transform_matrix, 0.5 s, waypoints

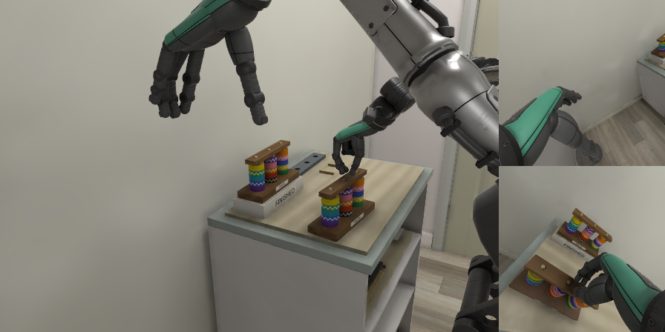R 440 -108 147, 1 0 -100, 99 -12 1, 7, tips 15 35 125, 24 58 126, 7 56 125, -10 40 66, -22 39 60. L 405 437 422, 0 0 -100, -100 0 0, 96, tips 15 12 123, 21 -106 124, 4 -106 125, -13 -107 122, -28 -104 102. Base. Camera 105 811 532, 53 -77 -36, -83 -55 -5
right matrix: 0.120 0.993 0.007 0.440 0.993 -0.120 -0.002 -0.108 -0.001 0.007 -1.000 0.147; gripper: 0.007; thumb: 0.015 0.035 0.125; index: 0.024 0.058 0.126; middle: 0.007 0.056 0.125; ring: -0.010 0.040 0.066; little: -0.022 0.039 0.060
left matrix: -0.001 -1.000 0.002 0.405 -1.000 0.001 -0.002 0.437 0.002 -0.002 -1.000 0.422; gripper: 0.096; thumb: 0.015 0.012 0.123; index: 0.021 -0.106 0.124; middle: 0.004 -0.106 0.125; ring: -0.013 -0.107 0.122; little: -0.028 -0.104 0.102
base: 0.000 0.000 0.000

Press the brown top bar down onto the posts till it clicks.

right matrix: 0.120 0.993 0.007 0.440 0.993 -0.120 -0.002 -0.110 -0.001 0.007 -1.000 0.161; gripper: 0.011; thumb: 0.015 0.032 0.125; index: 0.024 0.062 0.126; middle: 0.007 0.061 0.125; little: -0.021 0.039 0.059
left matrix: -0.001 -1.000 0.001 0.406 -1.000 0.001 -0.002 0.437 0.002 -0.001 -1.000 0.422
